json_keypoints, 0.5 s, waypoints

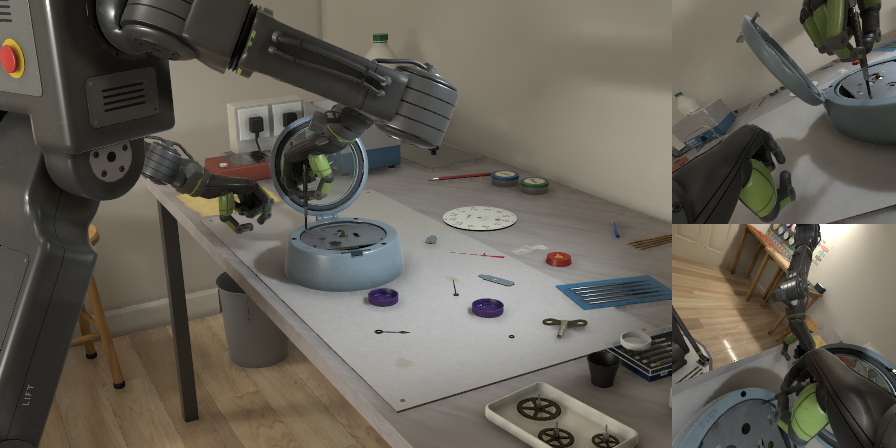R 415 -77 117, -3 8 -100, -6 100 8, 0, tips 18 35 106, 19 53 108, 6 45 62, -10 43 56, -22 42 51. L 449 78 26, 22 -29 -93, -91 29 -31, 3, tips 17 -34 107, 18 -60 107, 6 -43 74, -10 -40 66, -21 -39 59. Base. Camera -620 -997 554, 73 60 -33, 62 -78 -4
{"right": {"points": [418.2, -86.5, 236.7, 415.4, -87.3, 116.3, 414.2, -67.4, 117.9], "thumb": [17.6, 35.2, 105.9], "index": [18.9, 52.8, 108.1], "middle": [6.2, 44.6, 62.5], "ring": [-10.1, 43.3, 55.8], "little": [-21.9, 41.8, 50.5]}, "left": {"points": [422.6, 113.3, 137.5, 439.1, 81.4, 22.4, 459.6, 74.9, 29.4], "thumb": [17.4, -33.9, 106.6], "index": [18.3, -59.6, 107.4], "middle": [6.1, -43.4, 74.2], "ring": [-10.0, -40.2, 66.2], "little": [-21.4, -39.3, 59.4]}, "base": [0.0, 0.0, 0.000]}

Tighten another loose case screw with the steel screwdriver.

{"right": {"points": [407.9, -88.9, 233.7, 405.6, -86.7, 113.3, 419.9, -72.4, 115.0], "thumb": [19.5, 47.4, 100.0], "index": [21.2, 40.6, 100.0], "ring": [-10.2, 43.5, 55.7], "little": [-21.5, 41.8, 50.5]}, "left": {"points": [422.9, 113.1, 137.3, 439.3, 81.4, 22.2, 460.0, 74.8, 29.3], "thumb": [17.3, -33.7, 106.7], "index": [18.2, -59.8, 107.5], "middle": [6.0, -43.3, 73.4], "little": [-21.1, -39.3, 59.5]}, "base": [0.0, 0.1, 0.000]}
